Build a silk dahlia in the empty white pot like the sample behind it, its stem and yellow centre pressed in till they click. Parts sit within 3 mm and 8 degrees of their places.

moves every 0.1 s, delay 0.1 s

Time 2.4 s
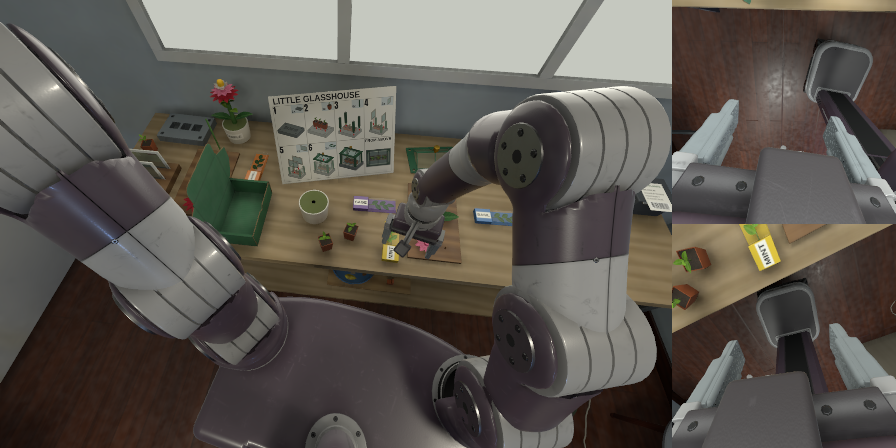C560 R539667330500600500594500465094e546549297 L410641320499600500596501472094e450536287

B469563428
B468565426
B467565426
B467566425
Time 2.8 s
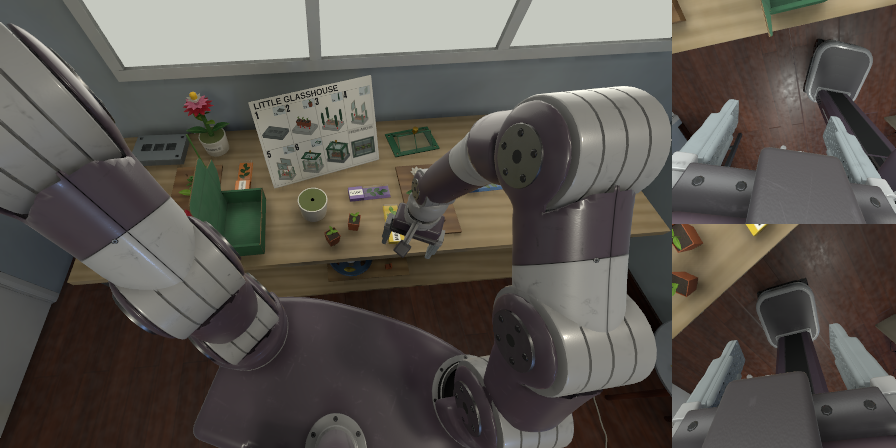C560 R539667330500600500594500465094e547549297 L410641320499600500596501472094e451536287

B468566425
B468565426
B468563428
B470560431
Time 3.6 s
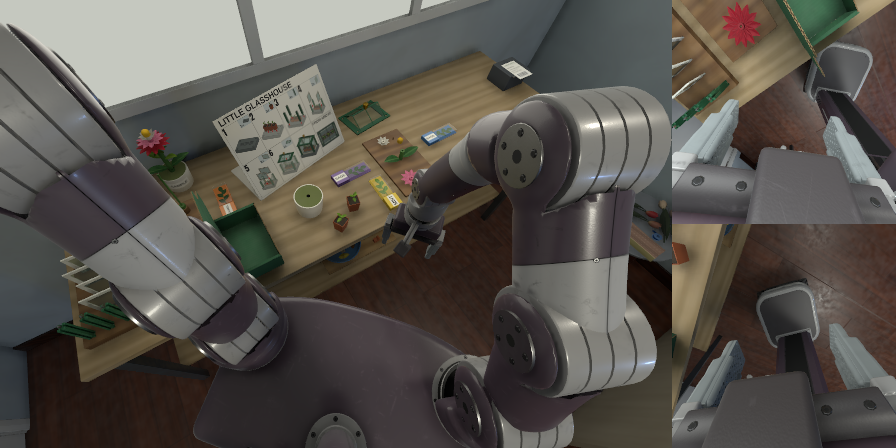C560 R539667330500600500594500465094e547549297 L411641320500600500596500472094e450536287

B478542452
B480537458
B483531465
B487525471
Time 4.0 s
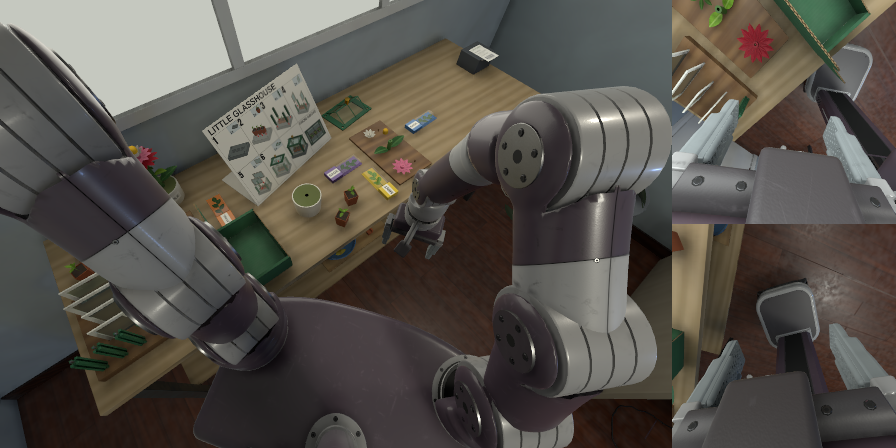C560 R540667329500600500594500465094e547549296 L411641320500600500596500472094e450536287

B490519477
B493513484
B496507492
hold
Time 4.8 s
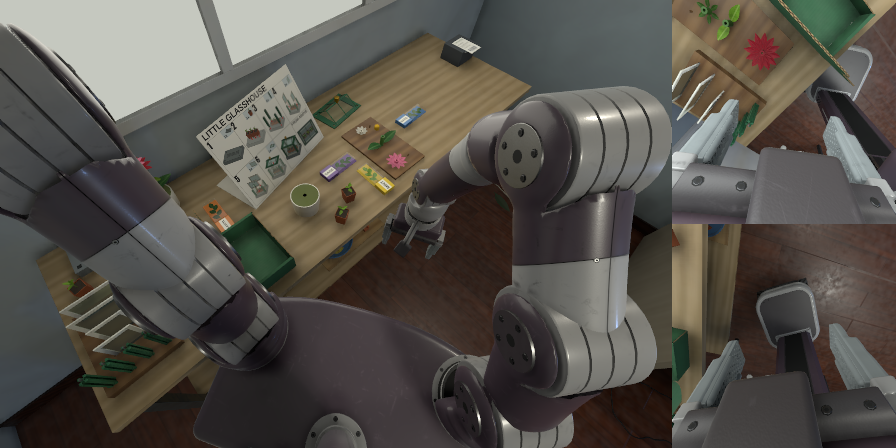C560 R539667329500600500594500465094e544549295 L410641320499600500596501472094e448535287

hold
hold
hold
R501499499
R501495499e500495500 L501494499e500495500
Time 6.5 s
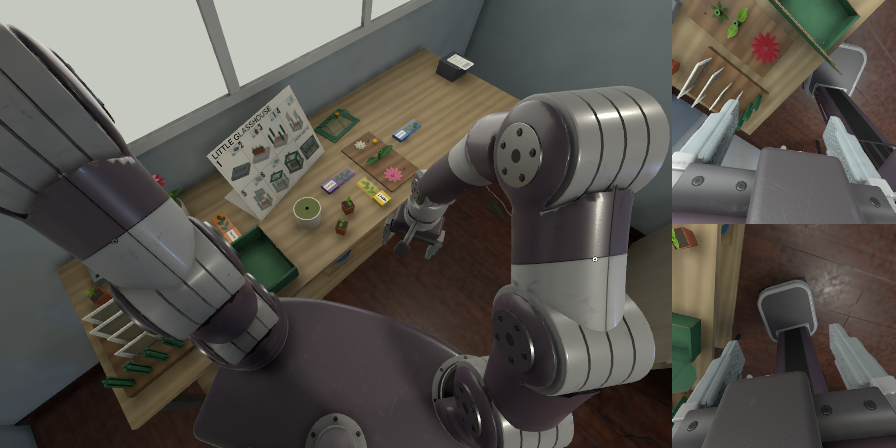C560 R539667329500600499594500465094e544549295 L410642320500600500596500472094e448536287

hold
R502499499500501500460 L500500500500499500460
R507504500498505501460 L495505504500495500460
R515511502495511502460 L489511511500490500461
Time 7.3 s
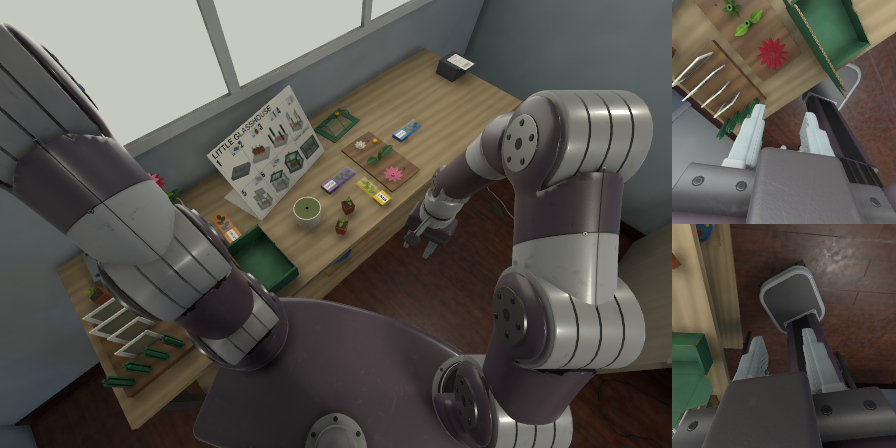C560 R549674331493599489581500442040e553556304 L403650328500600500600500497040e437541297

R544533509492533510500 L467534535501469501500
R546534510495534508500 L467535535501468501500
R548534511498535505500 L467535535501468501500
R549535512500535503500 L467534535501469501500
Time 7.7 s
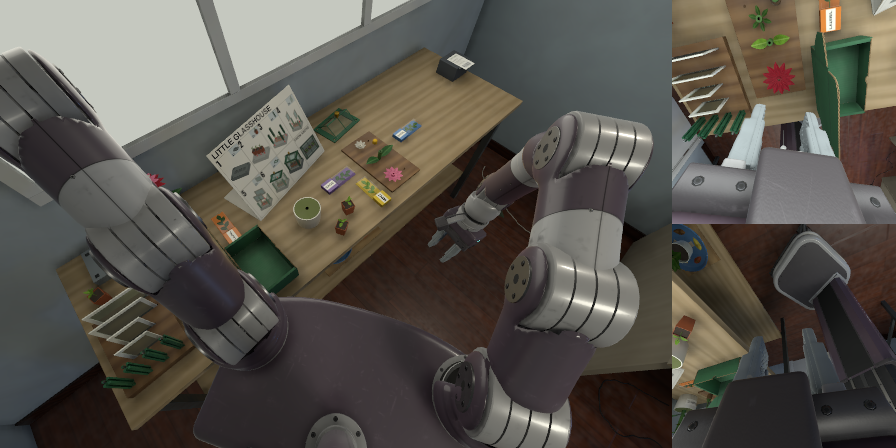C560 R567689335472595485545500411040e573572313 L389665343501600499591500541040e421555312

R550536513500535501500 L467535535501469501500
R550535513500534499500 L467535535501470502500
R548533512501529499500 L468533534501475502500
R543529511501522499500 L472528530501481501500
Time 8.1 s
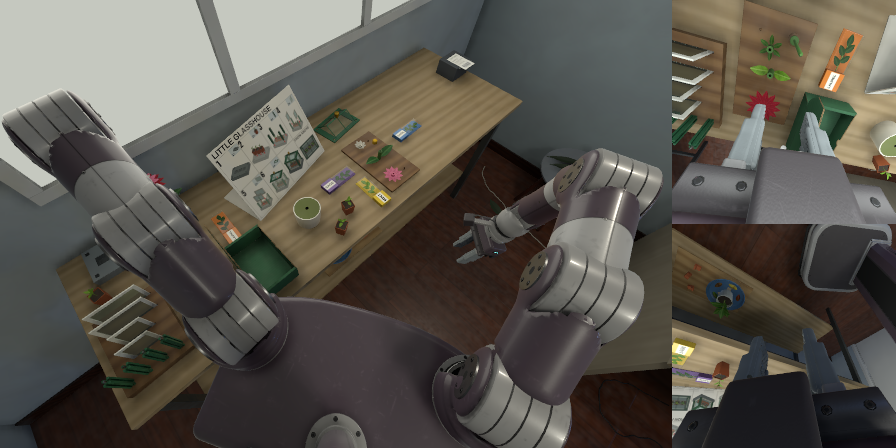C560 R588704341465594500495499400040e591589313 L374680359501600499564500577040e410575324

R532522508501513499500 L479521521501489501500
R522514504 L486514514
R512507501 L493506507
hold
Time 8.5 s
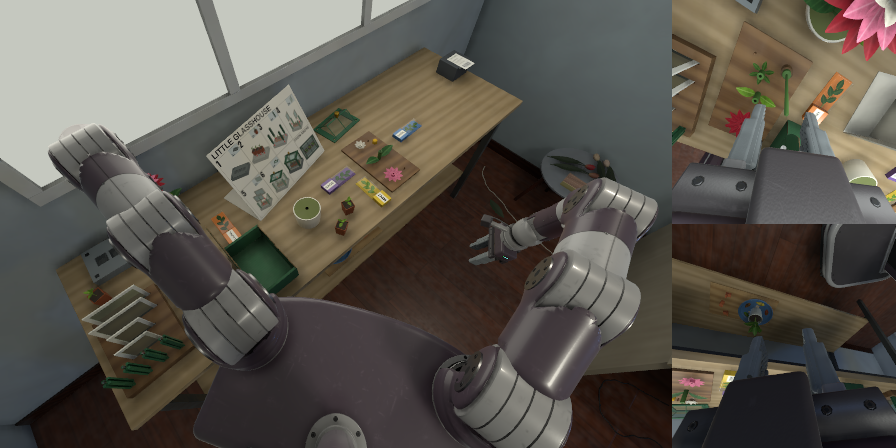C560 R601714344466594508474499403040e599601311 L365690368501600499549501587040e405593329

L500498499
hold
hold
hold
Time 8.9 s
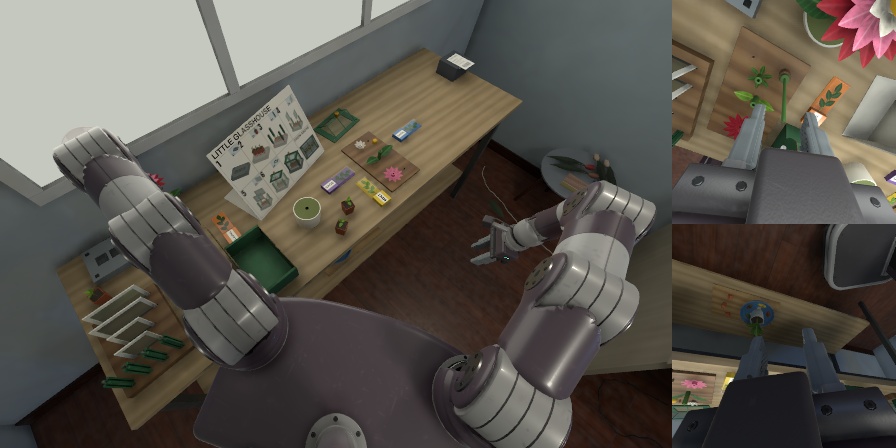C560 R602715345467594509474500403040e599602311 L364691369500600500549500587040e404594329

L501498498
R501498499 L501497498
hold
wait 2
L505505497500500500490
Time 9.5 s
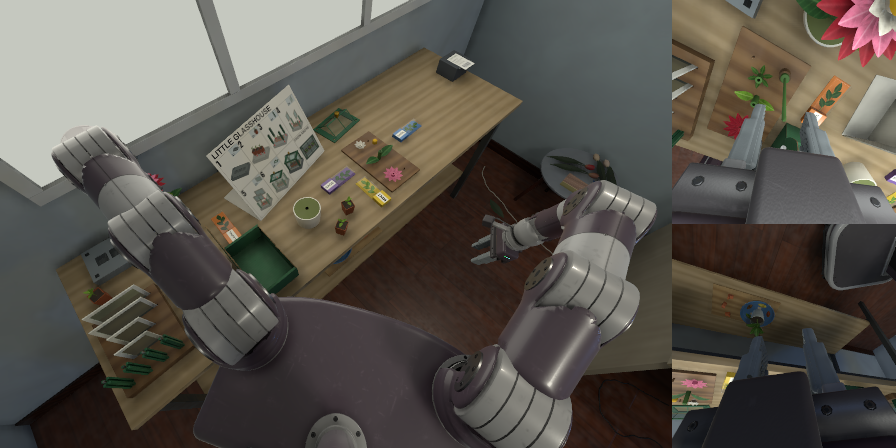C560 R603715345467594509475500403040e599601311 L364690369500600500549500587040e405593329

L509512495
L508521496
L505530497
L502535498
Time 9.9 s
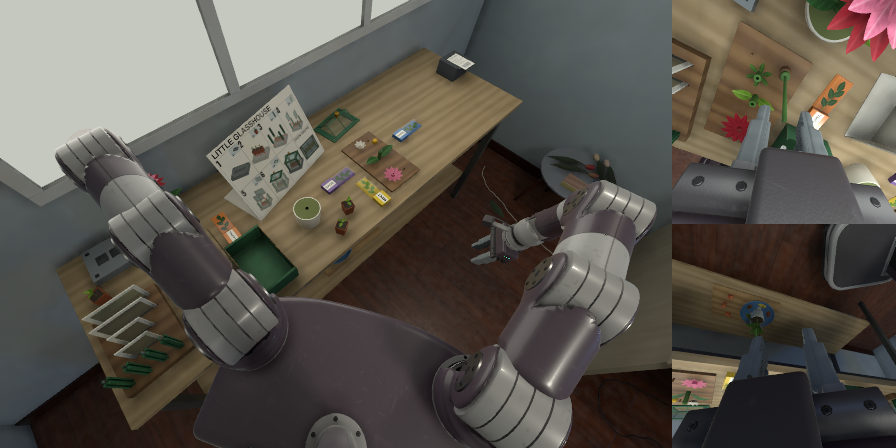C560 R603715345467594509475500403040e599601311 L367696368500600500549500587030e405595330

L501534499
L501527499
L501520499
L501512499
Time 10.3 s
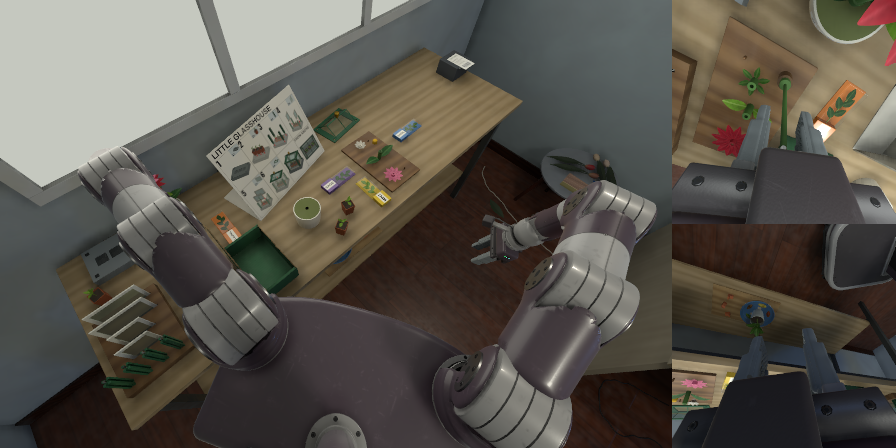C560 R603715345467594509475500403040e599601311 L367709368500600499549501587030e404607331

L500505499501500500470
hold
hold
hold
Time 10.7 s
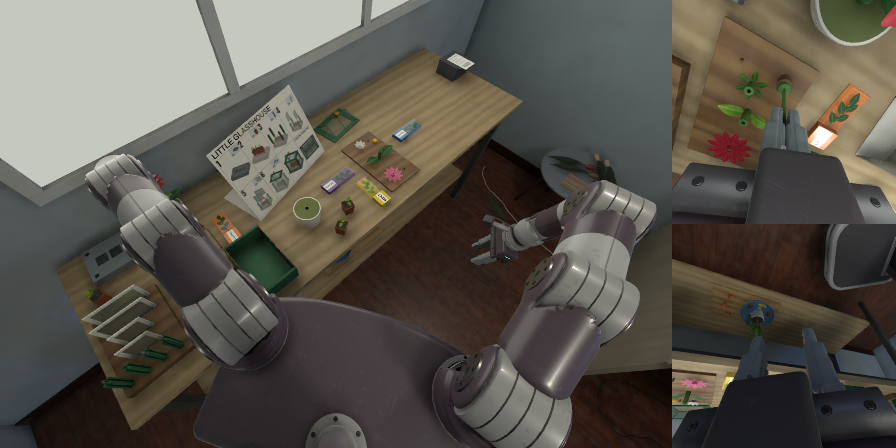C560 R603715345467594509475500403040e599601311 L367714368500600500549500587005e403610331

L501497499
L501490499
L501481499
L501472498
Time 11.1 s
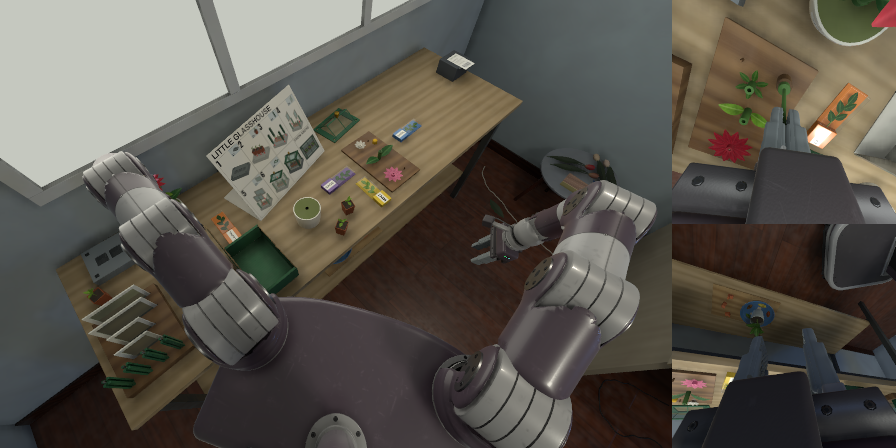C560 R603715345467594509475500403040e599601311 L367712368500600500549500587005e404609331

L501466498
L506457499500498500500
L513449499500496500500
L520444499499495500500
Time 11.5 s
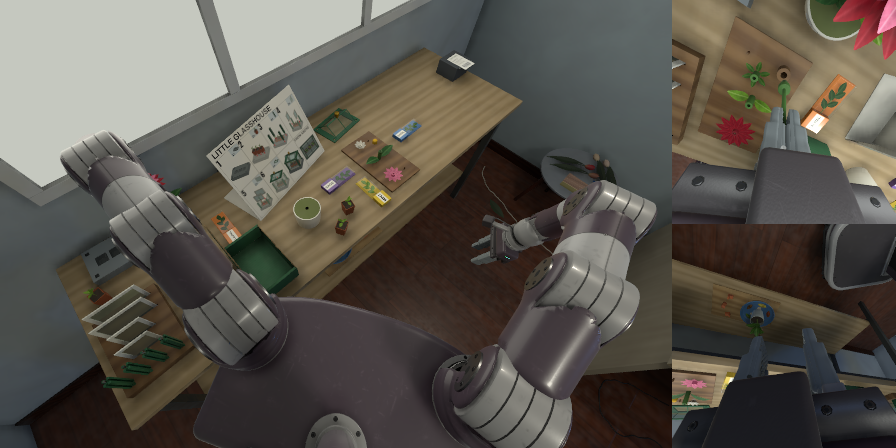C560 R603715345467594509475500403040e600601311 L369696368499600501548500588005e405596330

L526443499499494499500
L531445498499493499500
L535448498499493499500
L544459499500493499500
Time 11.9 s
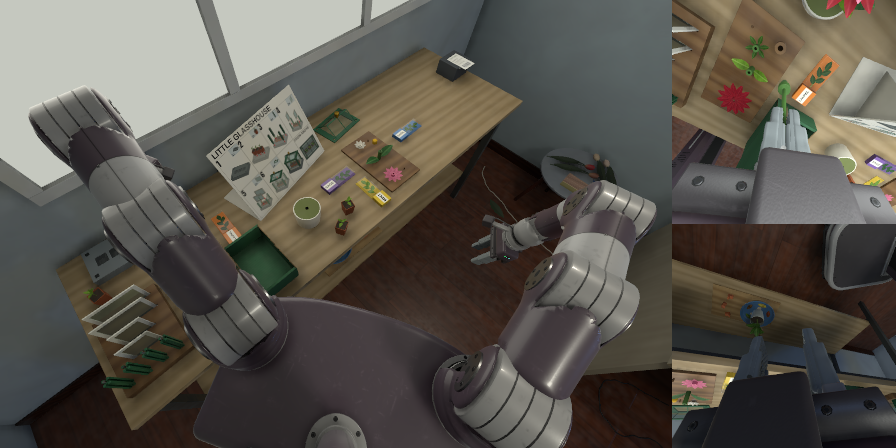C560 R603715345467594509475500403040e599601311 L380672368499600500539500592005e414575327

L553473499500493499500
L559487499499493499500
L562497499499493499500
L562506499500493499500
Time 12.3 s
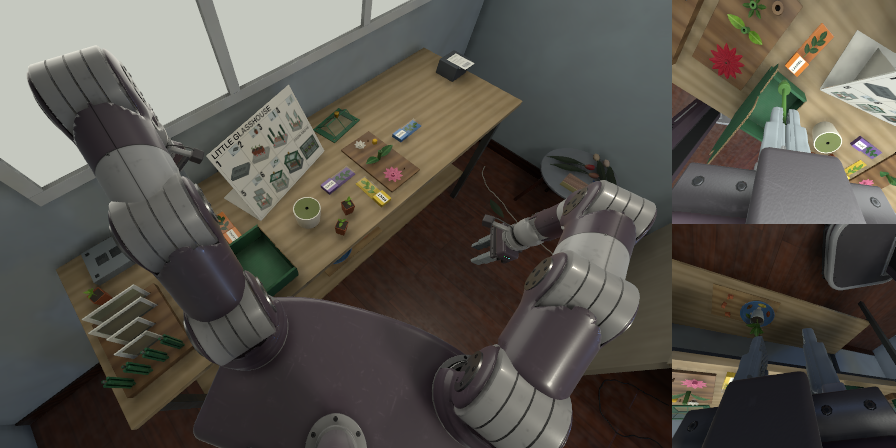C560 R602715345467594509475500403040e599601311 L402663369499600500530500595005e427560325

L561510499500494499500
L561512499500494499500
L561512499500493499500
L561513499500493499500
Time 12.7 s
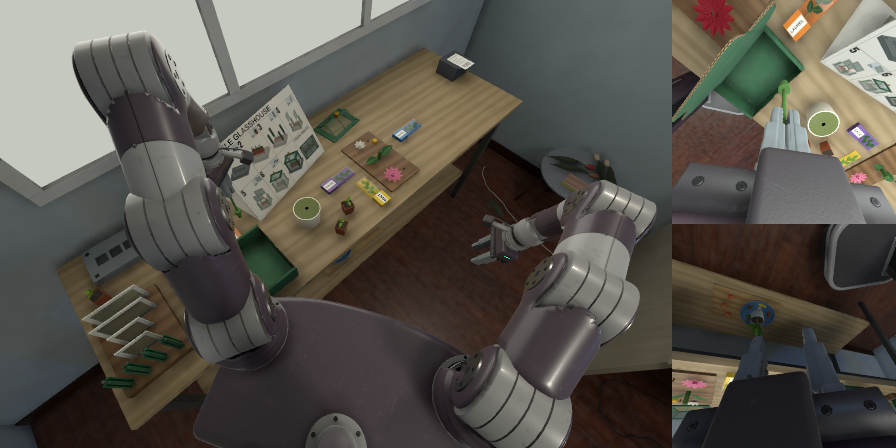C560 R602715345467594509475500403040e599601311 L428668369499600500521500598005e441557326

L561513499500493499500
L561514499500494499500
L561514499500494499500
L561514499500493499500
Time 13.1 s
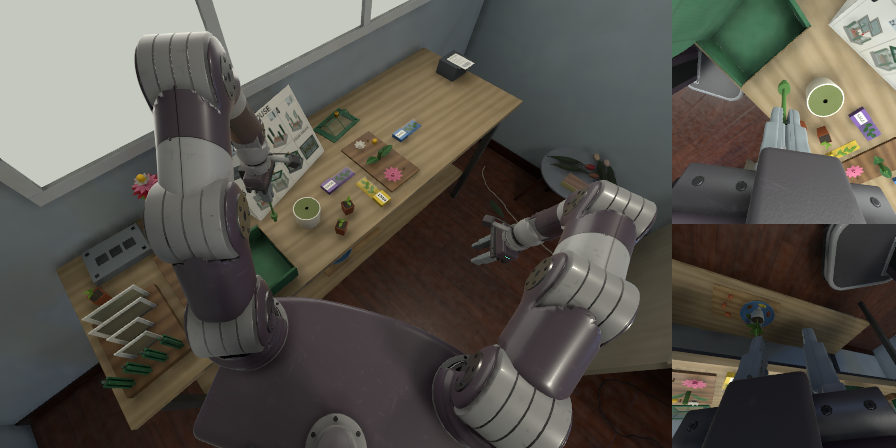C560 R602715345467594509475500403040e599601311 L454673369499600500511500599005e454558330

L560513499500493499500
L561513499500494499500
L560514499500495499500
L556513499501497499500
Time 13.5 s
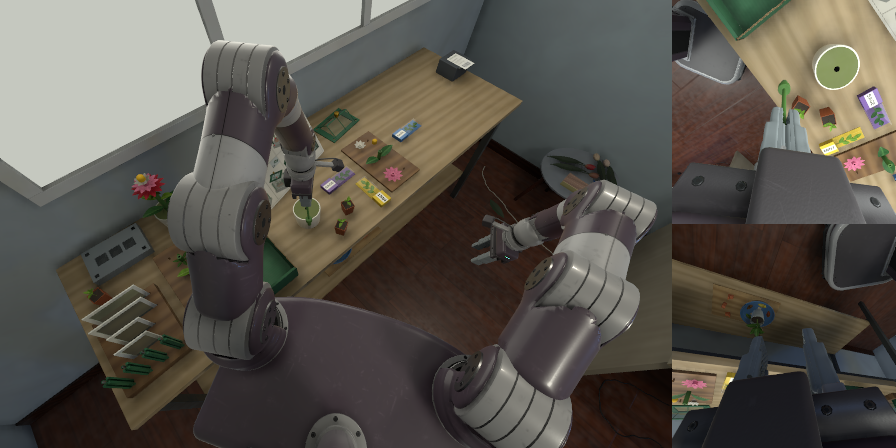C560 R602715345467594509475500403040e599601311 L479679369499600499502501600005e469562333

L549511500501498499500
L538508500
L526506499
L512503499
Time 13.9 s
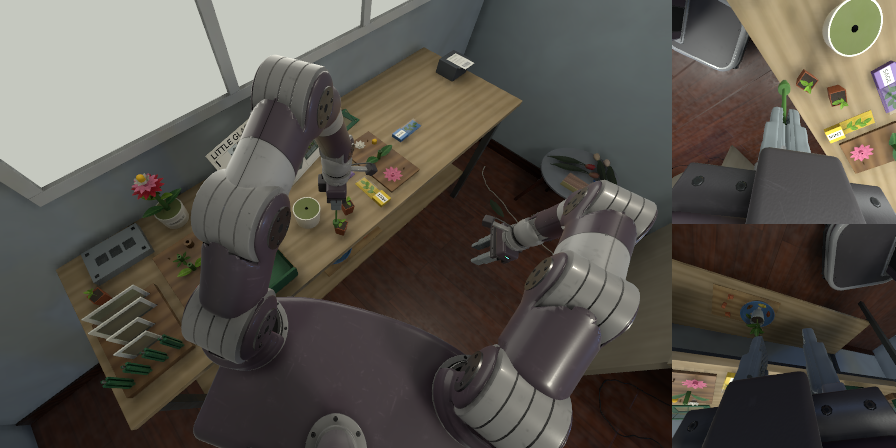C560 R602715345467594509475500403040e598601311 L498684369499600500499500600005e482568334

hold
hold
hold
hold
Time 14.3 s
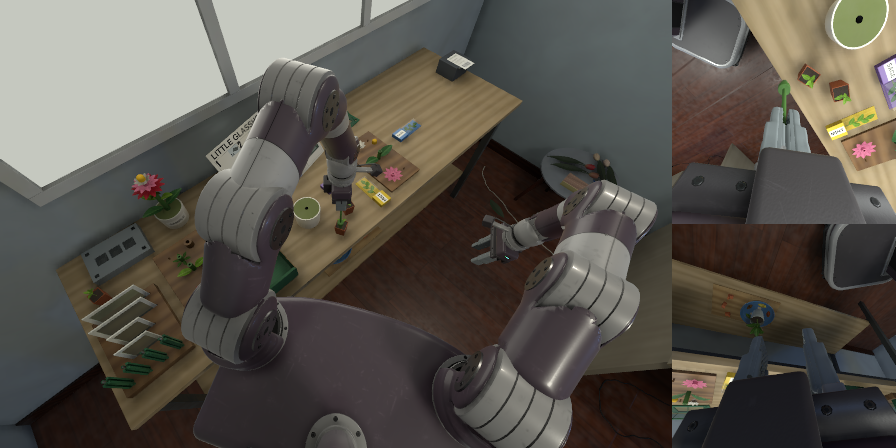C560 R602715345467594509475500403040e599601311 L500684369500600500499500600005e484569334

hold
L498500499
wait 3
B501499502
B504494509
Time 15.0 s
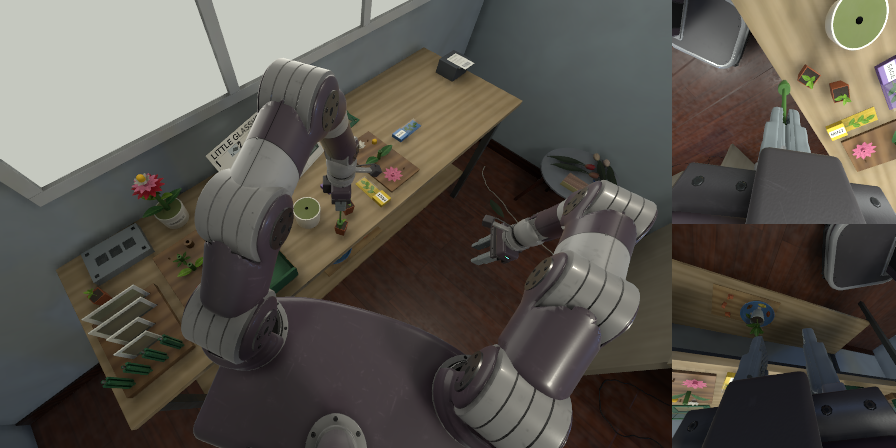C560 R602715345467594509475500403040e599601311 L500684369500600500499500600005e484569334

B509488518
B514482528
R502501500 B520477537
B524471546
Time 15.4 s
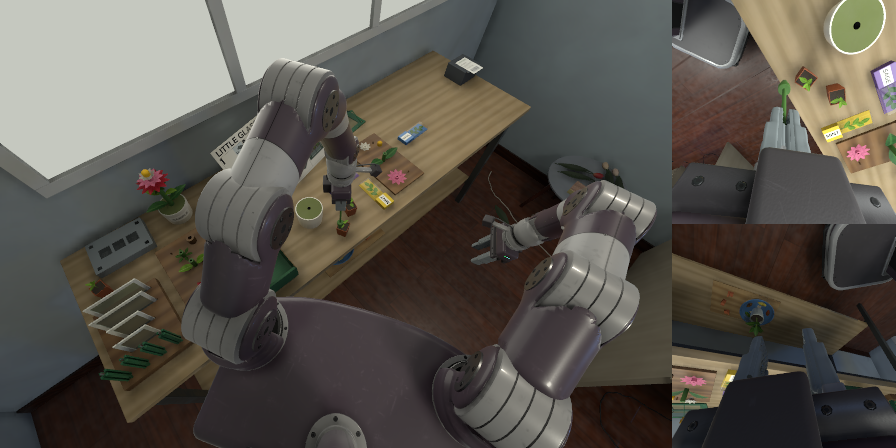C560 R603714346467594509474500403040e600601312 L501684370500600500499500600005e486569335

B529466554
B532462560
B536459567
B539456573
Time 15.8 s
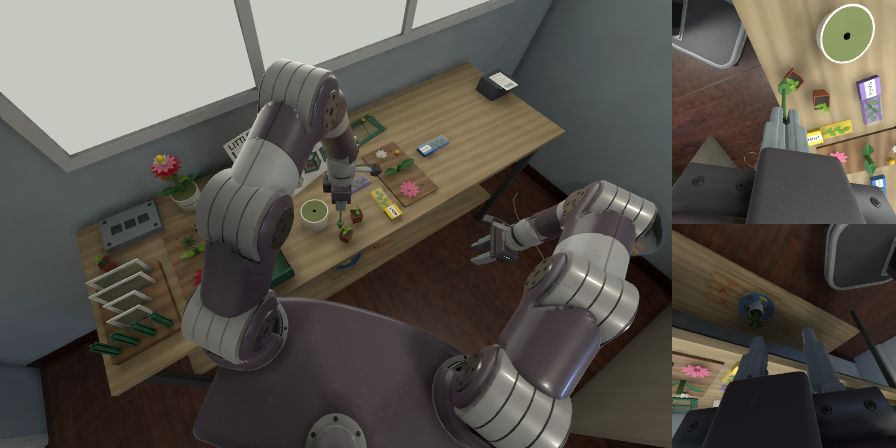C560 R602715345467594509475500403040e599602311 L500684370500600500499500600005e485569335

B541454577
B543451579
B544450581
B545450583
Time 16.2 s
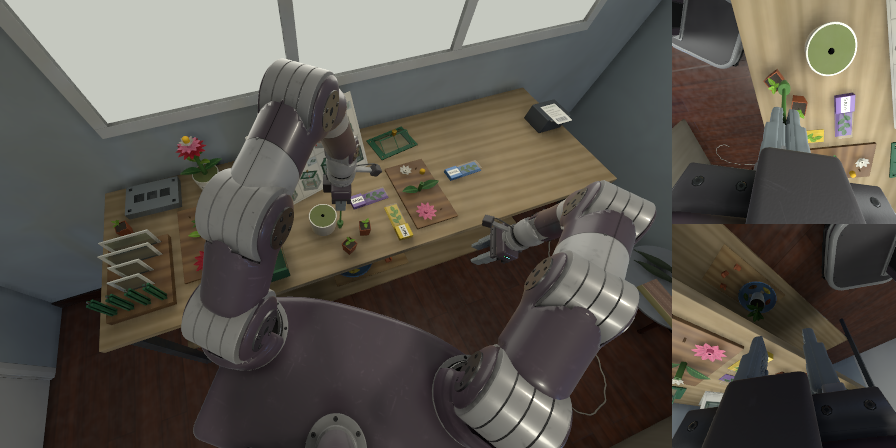C560 R602715345467594509475500403040e599602311 L500684370500600500499500600005e484569335

B545450583
B543451580
B541453577
B540455574
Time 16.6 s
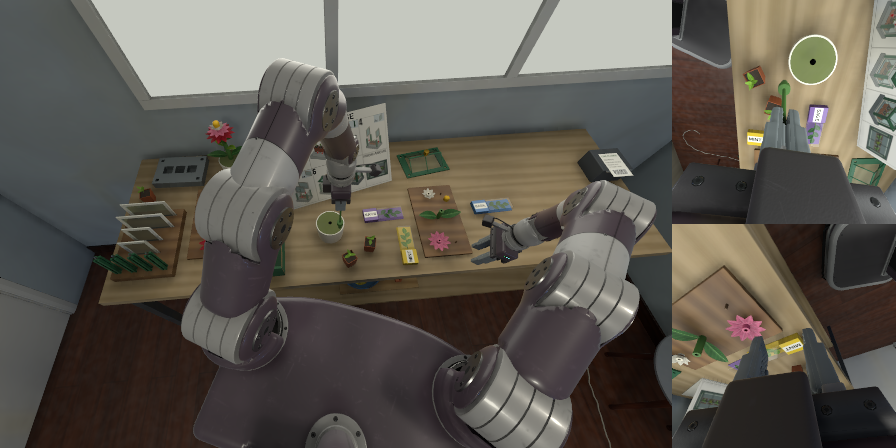C560 R602715345466594509475500403040e598601311 L500684369500600500499500600005e483569334

B537458568
B533462562
B529466555
B525471548
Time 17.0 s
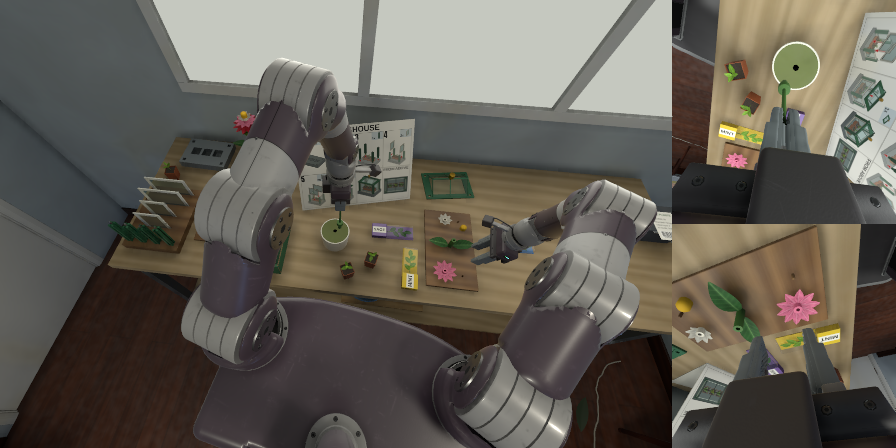C560 R602715345466594509475500403040e597601311 L499684369500600500499500600005e483569334

B520476539
B515481530
B510486521
B506493511
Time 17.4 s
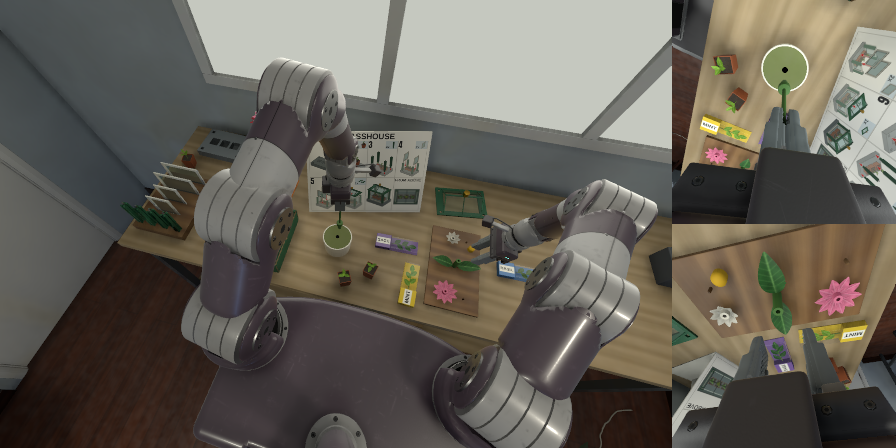C560 R601715344466594509475500403040e598601310 L499684369500600500499500600005e483569333

hold
hold
hold
hold
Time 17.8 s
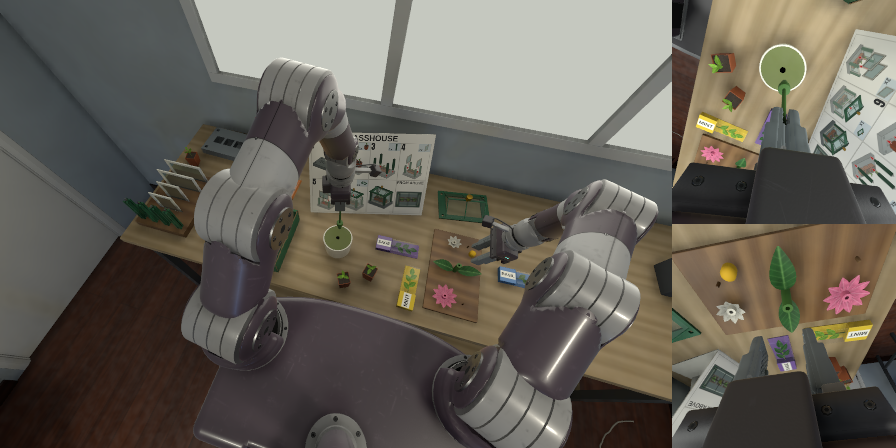C560 R602715345467594509475500403040e598601311 L500684369500600500499500600005e484569334

hold
L500506499
L498514498
L497521497
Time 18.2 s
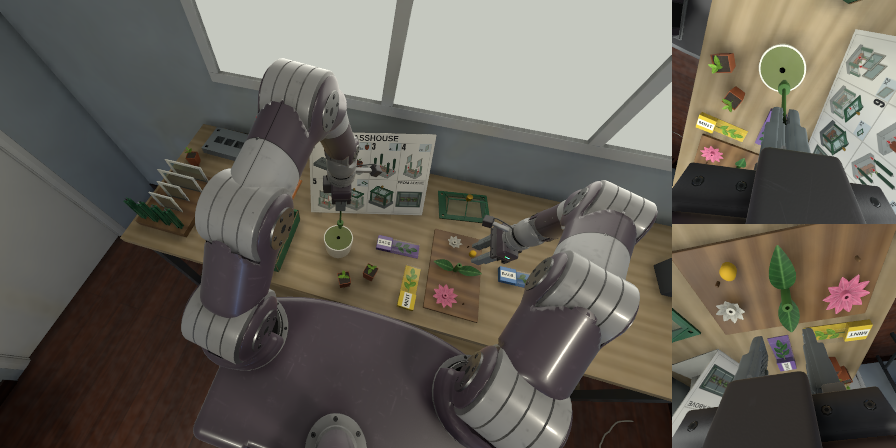C560 R602715345466594509475500403040e598601311 L500685369500600500499500600005e484570334

L497524497
L497521498
L498515497500500500500
L499510498
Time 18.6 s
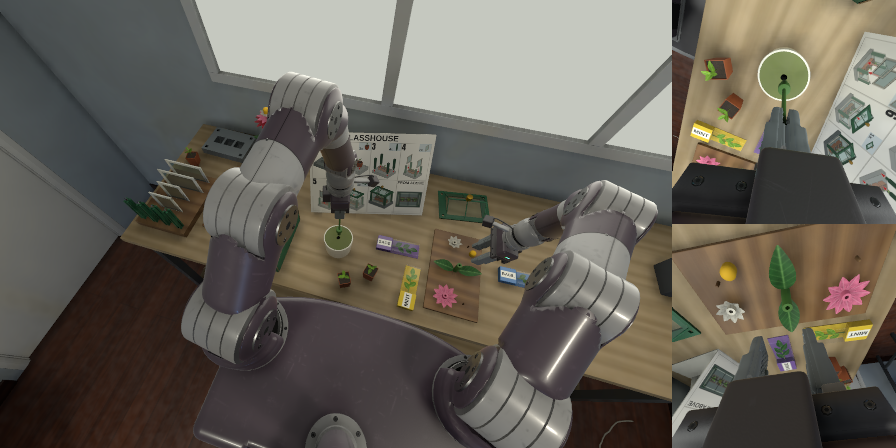C560 R602715345467594509475500403040e599601311 L499695368500600500499500600005e486576338

L499507499
L499507499
L499508499
L499505499
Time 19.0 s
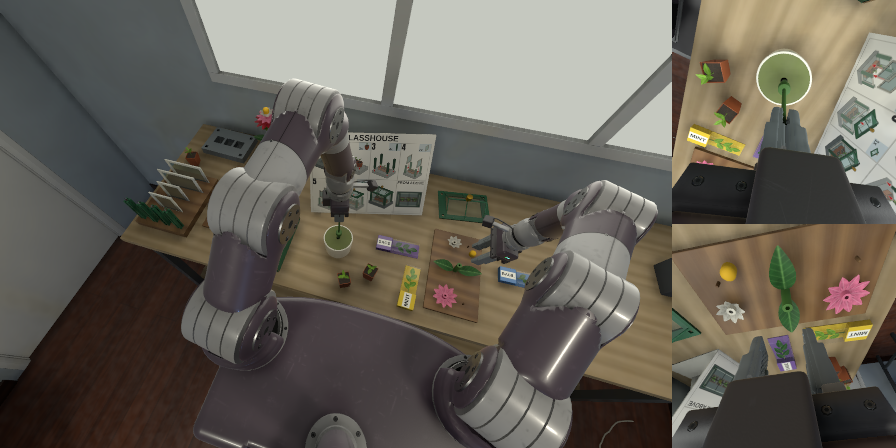C560 R602715345467594509475500403040e598601311 L499699368500600500499500600005e486580339

hold
hold
L499504499
L499508499
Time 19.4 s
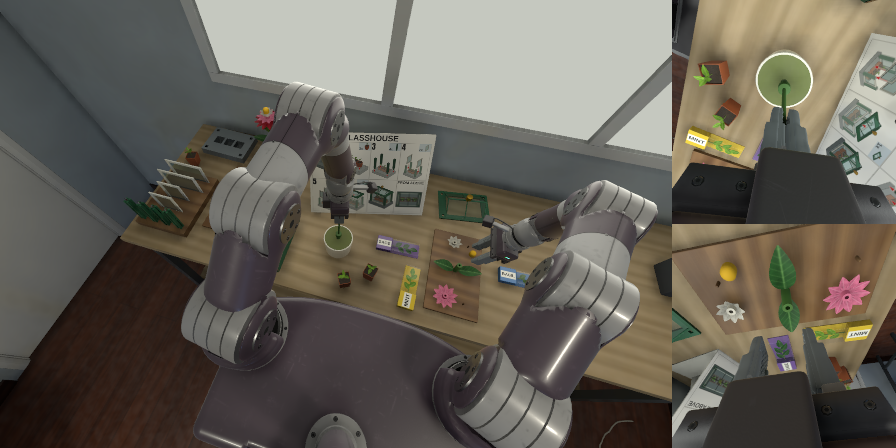C560 R602715345467594509475500403040e599601311 L499701368500600500499500600005e486581340

L499510500
L499509500
L499508499
L499506499
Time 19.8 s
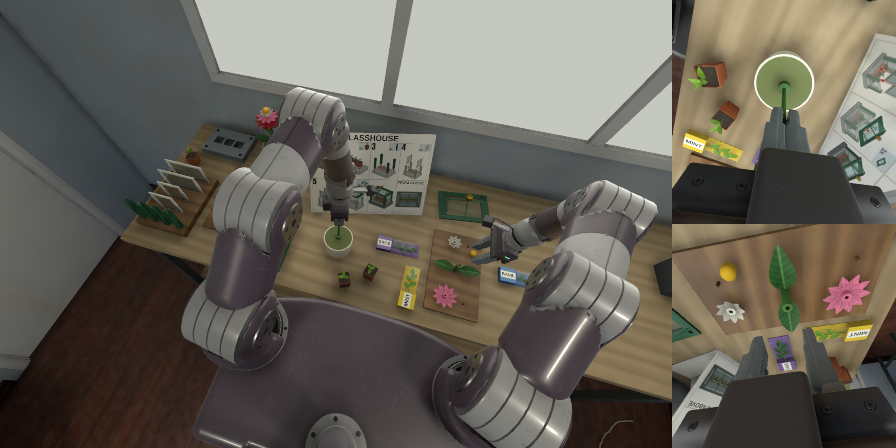C560 R602715345467594509475500403040e599601311 L499705368500600499499501600005e487584341

L499509499
L499511499
hold
hold
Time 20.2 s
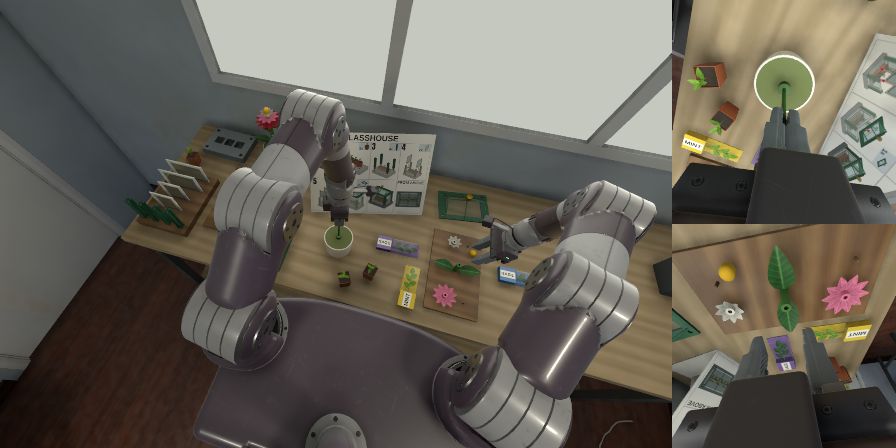C560 R602715346467594509474500403040e599602312 L499705369500600500499500600005e487585343

hold
hold
L500506500
L500502500
